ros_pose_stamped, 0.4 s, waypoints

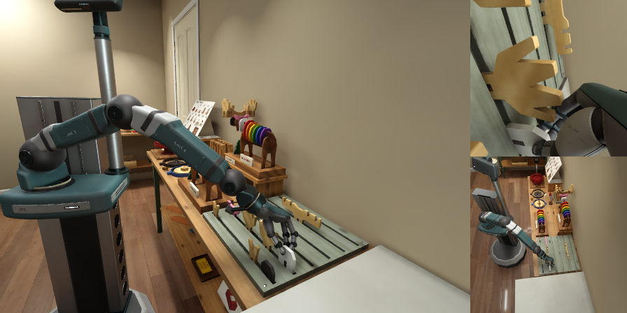R 345 724 847, 58 19 -79, -32 95 0, 4, tips 15 36 124, 25 55 126, 6 55 125. Base. Camera 851 483 1254, -95 17 -26, 17 99 3
pose: {position: {x: 0.3452, y: 0.7236, z: 0.8470}, orientation: {x: -0.154, y: 0.935, z: 0.051, w: 0.317}}
gripper: {position: 0.0045}
thumb: {thumb_x: 0.0149, thumb_y: 0.0356, thumb_z: 0.1243}
index: {index_x: 0.0246, index_y: 0.0546, index_z: 0.1260}
middle: {middle_x: 0.0061, middle_y: 0.0555, middle_z: 0.1252}
base: {forward: 0.0000, left: 0.0000, turn_left: 0.000}

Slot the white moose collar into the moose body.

pose: {position: {x: 0.3453, y: 0.7239, z: 0.8568}, orientation: {x: -0.155, y: 0.934, z: 0.054, w: 0.317}}
gripper: {position: 0.0000}
thumb: {thumb_x: 0.0160, thumb_y: 0.0472, thumb_z: 0.1208}
index: {index_x: 0.0228, index_y: 0.0476, index_z: 0.1233}
middle: {middle_x: 0.0061, middle_y: 0.0506, middle_z: 0.1232}
